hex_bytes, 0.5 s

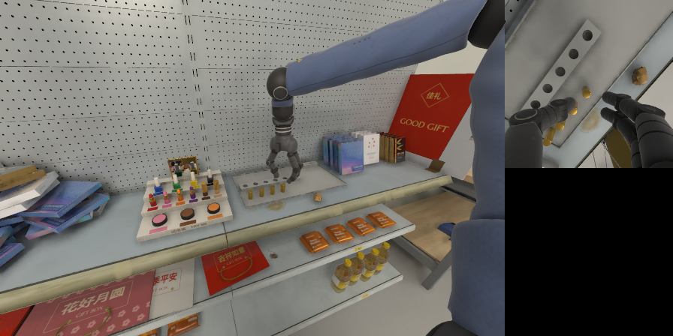R 129 359 603, 9 100 -4, 80 -9 -59, 44, tips 0 -34 177, 15 32 178, -15 32 178. Base. Head -18 28. Camera 451, 0 47 88, 100 0 0

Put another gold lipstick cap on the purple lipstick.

7F87EB886825803801C6B8008727FF80078C801800798801800800800800800
